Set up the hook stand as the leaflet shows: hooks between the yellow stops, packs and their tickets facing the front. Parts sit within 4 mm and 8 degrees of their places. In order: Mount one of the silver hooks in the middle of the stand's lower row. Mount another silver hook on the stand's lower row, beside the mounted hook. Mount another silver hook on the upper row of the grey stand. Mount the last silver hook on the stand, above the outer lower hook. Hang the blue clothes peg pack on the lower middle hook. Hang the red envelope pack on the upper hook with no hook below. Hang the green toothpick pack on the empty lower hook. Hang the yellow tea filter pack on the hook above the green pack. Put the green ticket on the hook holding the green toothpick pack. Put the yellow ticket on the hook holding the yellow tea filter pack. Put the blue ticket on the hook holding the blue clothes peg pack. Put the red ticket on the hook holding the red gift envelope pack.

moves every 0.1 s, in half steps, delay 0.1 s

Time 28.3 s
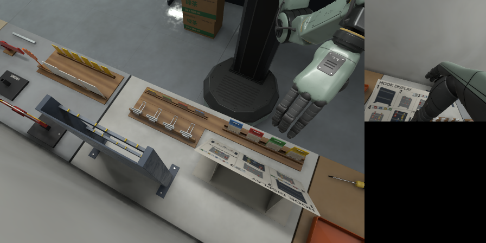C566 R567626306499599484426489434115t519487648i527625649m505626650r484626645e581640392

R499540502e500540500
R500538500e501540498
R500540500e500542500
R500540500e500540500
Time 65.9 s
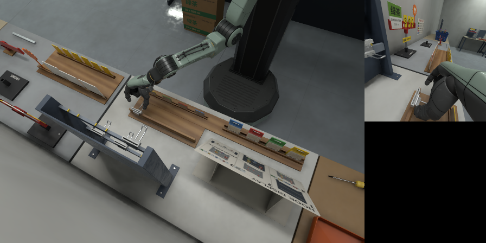C566 R429721372477590462412498548043t520513649i520599650m508552589r487549580e537687436

R491526482
R489532477t500499500
R492528480
R495516487
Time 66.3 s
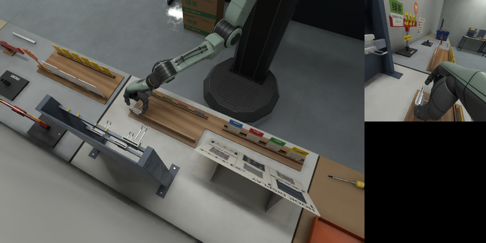C566 R427726369477590463412498548045t520512649i520600650m508552589r487549580e535686434

R499506493
R499502497
hold
hold
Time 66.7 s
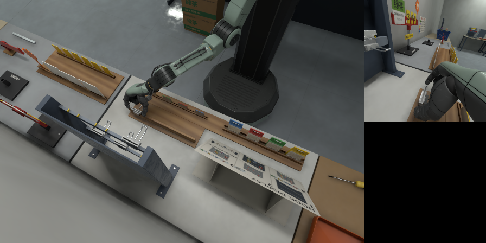C566 R427728367477590462412498548045t520512649i520600650m508552589r487549580e534685433

Rt500502500i500498500
Rt500506500i500495500
hold
Rt500505500i500495500
Rt500504500i500495500
